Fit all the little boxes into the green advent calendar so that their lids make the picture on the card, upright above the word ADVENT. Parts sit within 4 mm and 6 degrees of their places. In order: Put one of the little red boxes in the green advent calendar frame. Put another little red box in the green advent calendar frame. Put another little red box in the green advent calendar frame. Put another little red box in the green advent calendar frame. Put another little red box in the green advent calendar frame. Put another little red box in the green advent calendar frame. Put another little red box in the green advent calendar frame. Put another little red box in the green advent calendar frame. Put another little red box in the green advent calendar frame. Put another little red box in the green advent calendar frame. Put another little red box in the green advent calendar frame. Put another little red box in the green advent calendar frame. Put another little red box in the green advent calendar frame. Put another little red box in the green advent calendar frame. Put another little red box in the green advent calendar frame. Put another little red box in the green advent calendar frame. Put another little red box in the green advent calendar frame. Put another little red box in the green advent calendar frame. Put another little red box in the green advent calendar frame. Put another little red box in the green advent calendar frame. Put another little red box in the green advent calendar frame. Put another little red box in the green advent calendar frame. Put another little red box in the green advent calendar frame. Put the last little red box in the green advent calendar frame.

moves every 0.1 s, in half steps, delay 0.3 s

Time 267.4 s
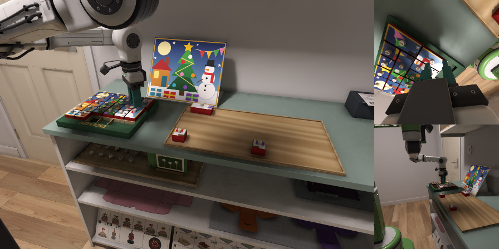C532 R454597443500600500547500412030e385526397

R592504431500538498500
R584506430500538500500
R574510431500538500500
R557512439500536500500
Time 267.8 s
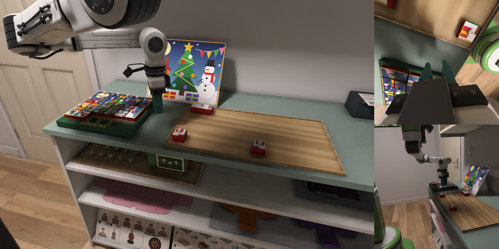C532 R476598430500600500521500402030e393530412

R543512451498536500500
R527510467498534500500
R515508482500526500500
R507506491500516500500
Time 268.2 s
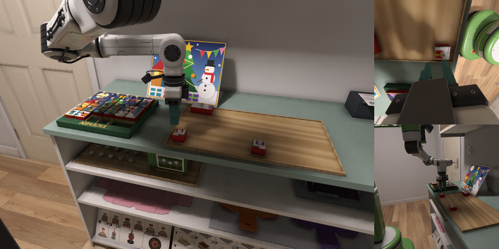C532 R490600417500600500493500400030e407537426

hold
hold
R500500500
hold
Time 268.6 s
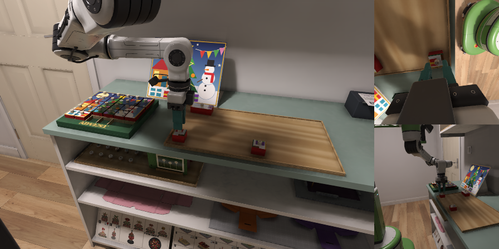C532 R493602413500600500476500403030e412538431

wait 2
R500514500
R500526500500502500500
R500524500
R500514500500500500470
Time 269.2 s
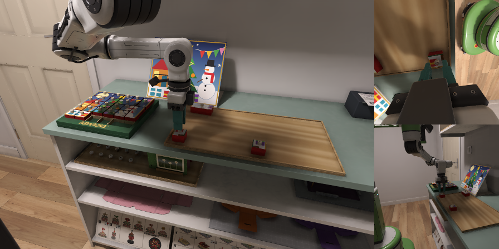C532 R493602413500600500476500403030e412538431

R500508500
R500504500
hold
hold
